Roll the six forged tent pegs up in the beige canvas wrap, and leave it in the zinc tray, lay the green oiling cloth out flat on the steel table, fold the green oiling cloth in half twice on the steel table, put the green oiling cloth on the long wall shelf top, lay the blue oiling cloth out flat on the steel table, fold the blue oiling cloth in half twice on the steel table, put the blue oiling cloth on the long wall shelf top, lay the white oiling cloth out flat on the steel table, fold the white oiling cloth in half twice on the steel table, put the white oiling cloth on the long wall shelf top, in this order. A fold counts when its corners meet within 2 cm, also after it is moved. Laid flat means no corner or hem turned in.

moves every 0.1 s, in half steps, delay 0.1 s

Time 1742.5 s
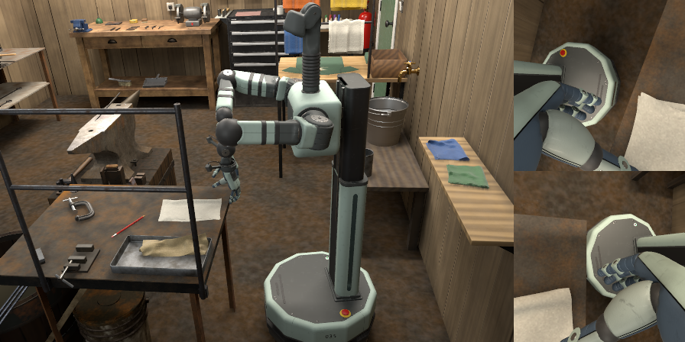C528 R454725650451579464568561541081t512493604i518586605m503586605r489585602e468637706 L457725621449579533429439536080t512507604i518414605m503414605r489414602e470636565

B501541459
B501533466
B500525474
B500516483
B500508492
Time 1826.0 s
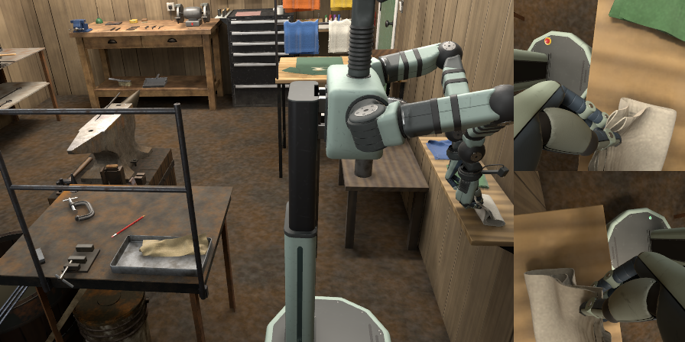C528 R662690536568567531439574472000t512533606i518546606m501544606r489540603e635591487 L664690559559567455553426459000t513470606i518457606m502458605r489460602e652596616

R474522503 L475522505
R475520505 L474520503
R474520503499500503500 L474520503501502502500e503524494
R474520503 L476520502
R476520502 L476520502501500502500
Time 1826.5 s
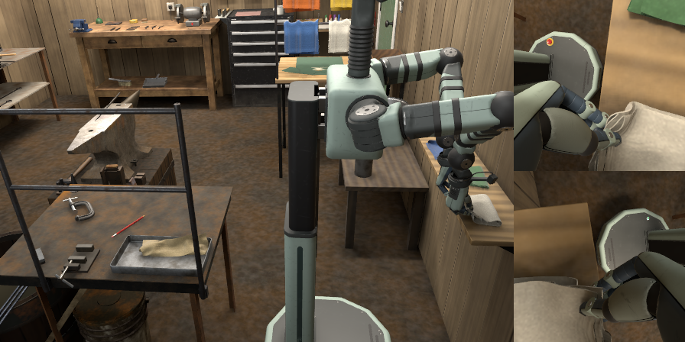C528 R655697537567568531438574472000t512533606i518546606m501544606r489540603e637596489 L657697560558567455553426459000t513470606i518457606m502458605r489460602e653602615

R476520502499500503500 L474520503
R477516504 L476516502501500502500
R479514503498500501500 L480514502502500503500
R485510502 L485510502
R491506500499500503500 L490506503
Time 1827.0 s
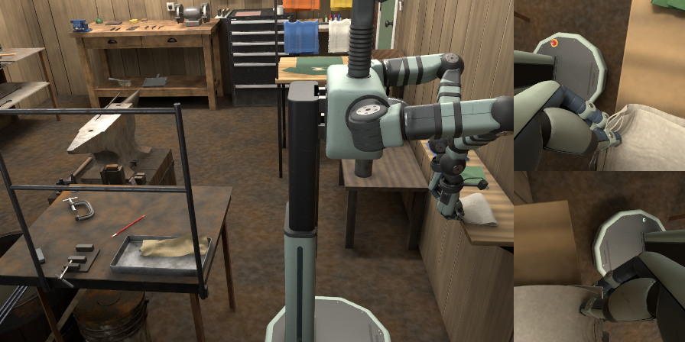C528 R651701538566569530438573471000t512533606i518546606m501544606r489540603e638599490 L652701560557569456555428458001t513470606i518457606m502458605r489460602e653605613

hold
R496502500 L497502502
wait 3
R498500501500500500500
Rt503526489i499485494m503493496r500501499 L498500501t502473488i498514493m502506496r500499500
R498500501500500500500t501514495i500491497m503496498r500502499 L500500500500500500500t500484495i499507497m501502498r501498500
R498500501499500498500t500501498i500500499m501502499r500508500 L499500498499500498500t499497498i499497499m501497499r500493500
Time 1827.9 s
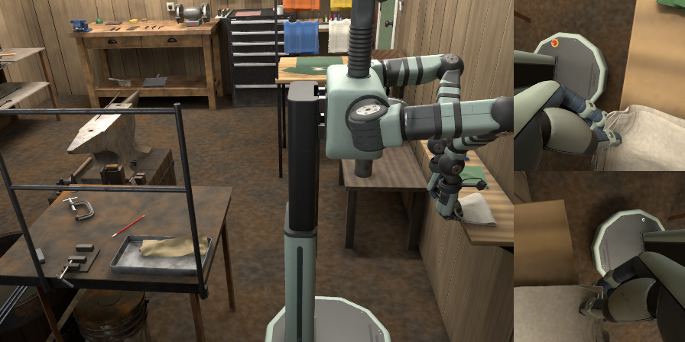C528 R650701538566569530437573472000t513532606i519546607m502544606r489541603e638600491 L652701560557569456555428458002t514470606i518455606m503457606r489459603e653605612

R498500501501500497500t499503499i499497499m501499499r500503499 Lt499496499i499501499m500499500r501496499
Rt499501498i499500498m501501499r500504499 L499498498499500498500t499499499i499498499m500497500r500494499
R499498503501500497500t500503498i499499498m501500499r500501500 L499498498498500497500t499498499i500500499r500498500
R501498502501500497500t500499498i499503498m500503499r500504500 L499498498t499502498i500497498m501495499r500495500
R499498503501500497500t500501498i499501499m500502499r500502500 L500498500498500497500t499500498i500500499m501498499r500499500
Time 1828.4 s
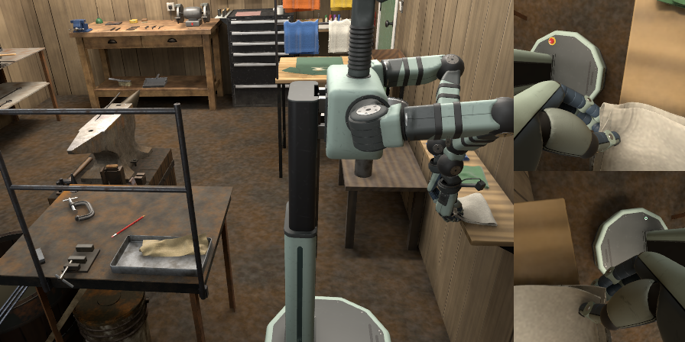C528 R650701538568567531439574472004t513531604i518548605m504547605r489547602e638600491 L652701560559567455553426459006t513469605i518451605m503451605r489452602e653606612

R499498503502500496500t500497499i499504499m500505499r500504500 L500498500498500497500t499503499i500496500m500497500r500497500
R498498501502500496500t500496499i500504500m500503500r500504500 L500498500498500497500t500504500r500497500
R500498500502500496500t500493501i501506501m500506501r500507500 L499498498498500497500t500507501i500494501m500495500r500494500
R500498500502500495500t500495501m500504501r500505500 L499498498498500497500t501504501i500497501m500497500r500497500
Rt500494501i500506501m500506500r500506500 L499498498496500498500t500505501i500495500m500495500r500495500
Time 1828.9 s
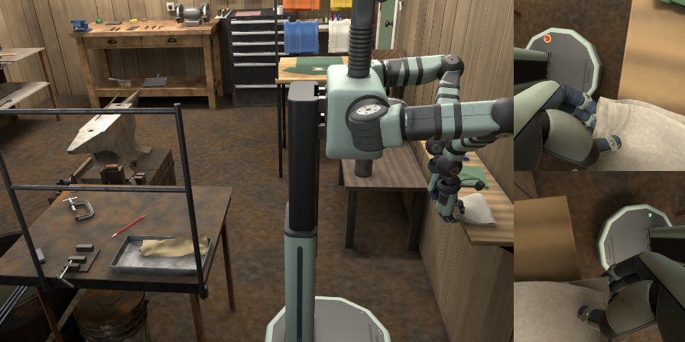C528 R651701539570564532442577474017t513525604i518554605m504554605r489555602e638601490 L652701560561564454551424460017t512475604i518446605m504446605r489446602e653606612

R499500503502500496500t500497500i500502500m500502500r500502500 L499498498495500496500t500502500i500499500m500498500r500498500
R499500503502500496500t500495500i500504500m500504500r500505500 Lt500504500i500496500m500496500r500495500
Rt500498500i500501500m500501500r500501500 L498500501498500497500t500501500i500499500m500499500r500499500
R500500500501500497500t500496500i500504500m500504500r500504500 L500502500t500504500i500496500m500496500r500496500
R501504502t500498500i500502500m500502500r500502500 L500504500t500501500i500499500m500499500r500499500
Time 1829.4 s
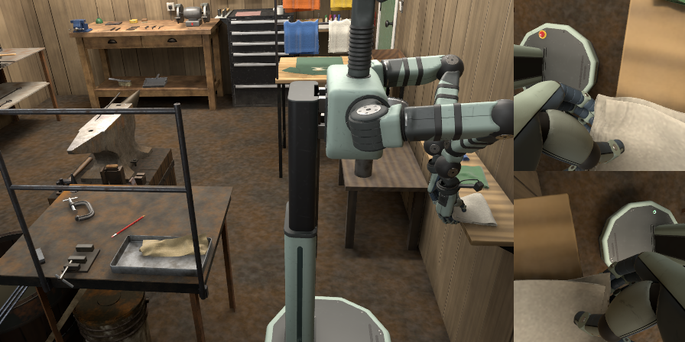C528 R651701539571562533444579475026t512520604i518558605m504558605r489559602e638601490 L653701559562562452549421463024t512479604i518442605m503442605r489442602e653606613

R501506502t500496500i500504500m500504500r501504500 L500506500t500504500i500496500m500496500r500496500
R498508501t500498500i500502500m500502500r501502500 L500508500t500502500i500499500m500499500r500499500
R498508501t500497500i500503500m500503500r500502500 L500508500t500504500i500496500m500496500r500496500
R500508500 L497508499
R500506500i500501500r500501500 L497506499i500498500m500498500r500498500
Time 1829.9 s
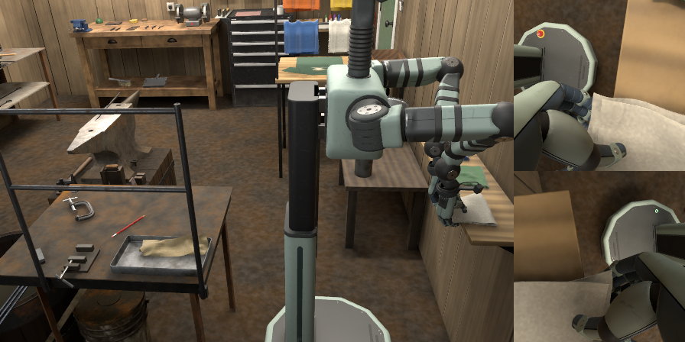C528 R652703539572561533444579475035t512516604i518563605m503563605r489563602e639603490 L653703559563562452549421463034t512483604i518437605m503437605r489437602e654608613

L498504501
hold
hold
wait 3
R498500504
hold
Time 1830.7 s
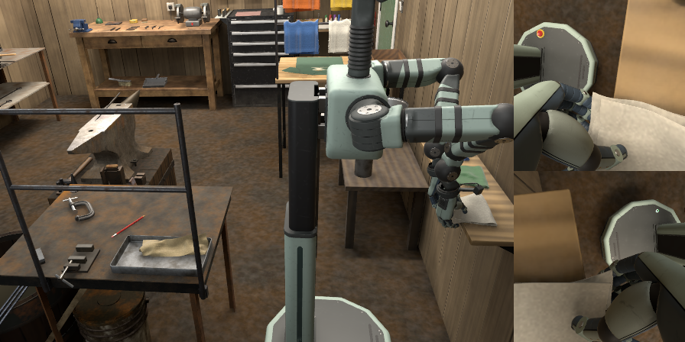C528 R652704539572561533444579475036t512515604i518564605m503564605r490564602e639604490 L653704559563562452549421463035t512484604i518437605m503436605r489436602e654609613

hold
hold
R497500499
Rr500501500 L497502499t501501500
R496504498503500501500e498510488 L496504500498500501500
R496506498i500501500e496516481 L497506502497500502500t500501500
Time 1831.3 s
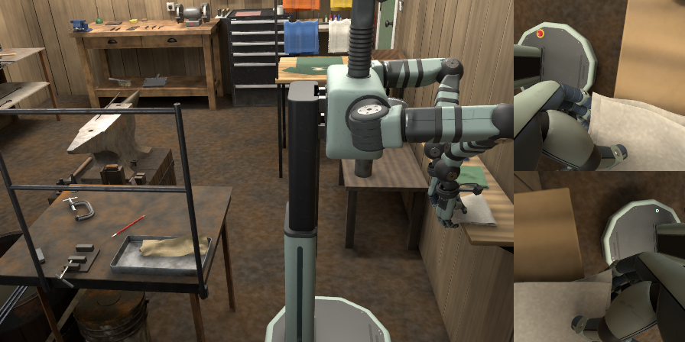C528 R652704539572561533444579475036t512515604i518564605m503564605r490564602e639604489 L653704559562562452549421463036t513485604i518437605m503436605r489436602e654609613

R496508498504500500500e496516481 L497508502497500502500
R496508498504500500500t500499500m500501500 L497508502497500502500i500499500m500499500r500499500
R496506498504500500500 L498506504497500502500
R496504498505500502500t500498500i500501500m500502500r500501500 L498506504497500502500t500501500i500498500m500498500r500498500
R498504497502500503500m500501500 L499504503498500504500i500499500m500499500
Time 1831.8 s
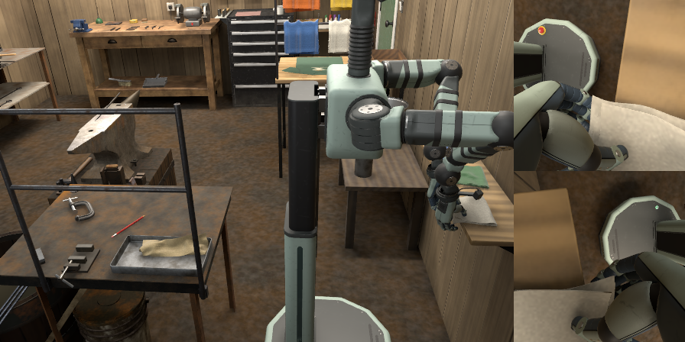C528 R651706538572560535444580478037t512515604i518564605m503564605r490564602e638607486 L653706559561561450550421465037t513485604i518436605m503436605r489436602e654611615

R498502497499500507500t501498501i500502500m500502500r500502500 L499502503501500506500t500502500i500499500m500499500
R502500499498500508500t501498501i500502500m500502500r500503500 L501500502505502509500t500502500i500498500m500498500r500498500
R505498497495500512500r500502500 L504500502508502509500
R505498497493498513500t501497500i500503500m500503500r500503500 L505500502508500509500t501503500i500496500m500497500r500497500
R506498499493498513500t501499500i500502500m500502500r500502500 L505498502509500511500t501502500i500498500m500499500r500498500
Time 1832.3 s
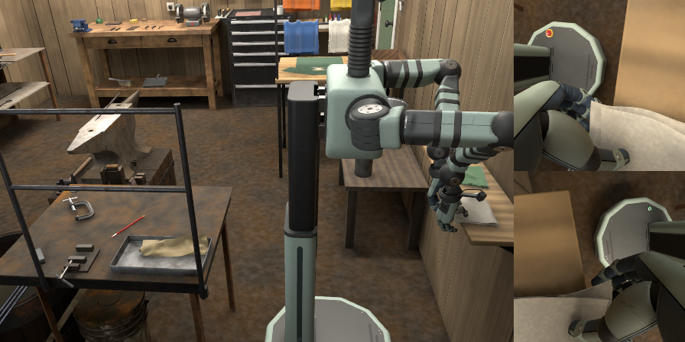C528 R652707537567565535439576477044t512510605i518567605m503567605r490567602e637606485 L653707560557566451555425463043t512489604i518434605m503433605r489433602e654610616

R506500499495500512500t501496500i500504500m500504500r500504500 L507498501509500511500t502504500i500496500m500496500r500496500
R505500497494500510500t501498500i500502500m500502500r500502500 L505498502506500510500t502502500i500498500m500498500r500498500
R502500496496500509500t501496500i500504500m500504500r500504500 L504498502505500509500t501504500i500496500m500495500r500496500
R503498498496500509500 L505498504506500506500t501502500i500498500m500498500r500498500
R503498498496500509500t502495499i500505500m500504500r500505500 L505500502506502506500t501505500i500496500m500495500r500495500
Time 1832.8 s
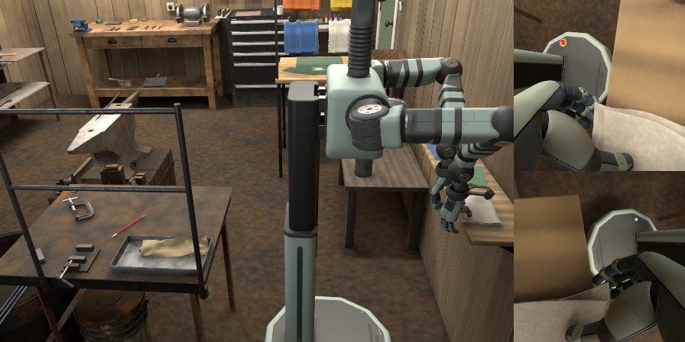C528 R653707537560573532431568473054t512505605i518571605m503571605r490571602e638604487 L655707560550574455561433458053t513494604i518429605m503429605r489429602e654609615

R505500497495500507500t501497499i500503500r500503500 L504500502507502508500t500502500i500498500m500498500r500498500
R505500497497498506500t501495499i500504500m500504500r500504500 L504500502507500508500t500504500i500495500m500495500r500495500
R503500498497498506500t500499500i500502500m500502500r500502500 L504500502504500507500t500502500i500498500m500498500r500498500
R503500498497500506500t500497501i500504500m500504500r500504500 L504500502503500505500t500505500i500495500m500495500r500495500
R503500498497500506500t499501501i500501500m500502500r500501500 L504500502505500504500t500503500i500498500m500498500r500498500
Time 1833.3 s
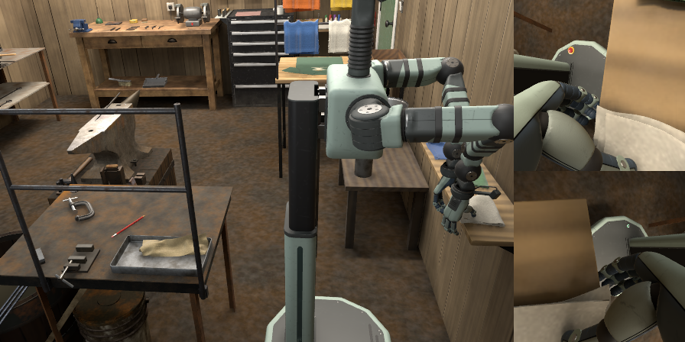C528 R654707536554579530427561471065t513499604i518577605m503576605r489577602e639604489 L656707561545579459565439454064t513500604i518424606m503424605r489423602e654608613

R503498498497500506500t500498500i500504500m500504500r500504500 L504500502505500504500t500505500i500495500m500495500r500495500
R503500498497500506500t500499500i500502500r500502500 L505500502503500505500t500503500i500497500m500497500r500497500
R503500498498500505500t500495500i500505500m500505500r500505500 L505500502503500505500t500505500i500495500m500495500r500495500
R503500498498500505500t500498500i500501500m500502500r500502500 L504500502505500504500t500501500i500498500m500497500r500497500
R504500495498500504500t500497500i500504500m500504500r500504500 L504500502505500504500t500501500i500496500m500496500r500496500
